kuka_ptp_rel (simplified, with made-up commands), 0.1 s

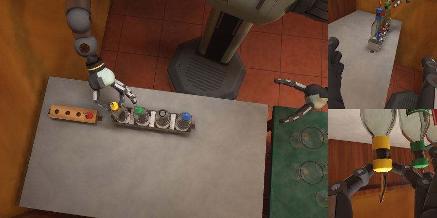R joints 101 76 -106 110 -34 10 -6, 610 -271 247, 53 56 -63, -72 70 1, 23, tips 0 -21 144, 23 78 145, 0 20 146, -23 77 145. L joints -41 39 55 132 -68 37 139, 343 286 255, 47 -85 -22, -86 -50 9, 126, tips 0 76 145, 23 -74 147, 0 -74 147, -23 -74 147. Torso joints 722. Base. Camera 718 -20 1169, -18 -8 -98, -41 91 0

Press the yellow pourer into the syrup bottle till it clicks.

R: PTP_REL {A1 -0.27, A2 -0.05, A3 -0.07, A4 -0.09, A5 0.26, A6 -0.08, A7 -0.15}
R: GRIP(7.8)
